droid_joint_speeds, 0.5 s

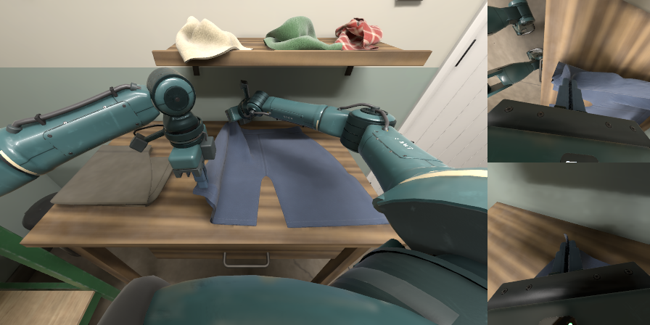R joints 75 43 -81 68 -124 33 30, 730 -299 845, 81 11 -58, 14 -99 0, 5. L joints 88 4 -79 89 91 -97 149, 394 -79 897, -5 -7 -100, 89 -46 -1, 3. Torso joints 283. Base. Head -27 43. Camera 103 -38 1216, 65 -33 -68, -45 -89 0

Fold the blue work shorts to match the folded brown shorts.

[0.00, 0.00, 0.00, 0.00, 0.00, 0.00, 0.00, 1.00, 0.00, 0.00, 0.00, 0.00, 0.00, 0.00, 0.00, 0.99, 0.000, -0.008, -0.017, -0.001, 0.00, 0.00]
